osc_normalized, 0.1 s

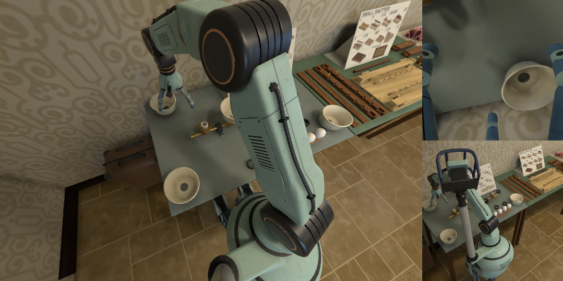R 532 157 139, -2 0 -100, 72 69 -1, 142, tips 0 -82 147, 71 41 147, -71 41 147. Base. Head -22 62. Camera 36 186 625, 44 -18 -88, -38 -93 0

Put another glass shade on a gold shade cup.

[0.118, 0.077, -0.054, 0.000, 0.000, -0.025, -1.00, 0.000, 0.000, 0.000, 0.000, 0.000, 0.000, 0.000, 0.000, 0.000, 0.000, 0.000, 0.000, 0.000, 0.000]
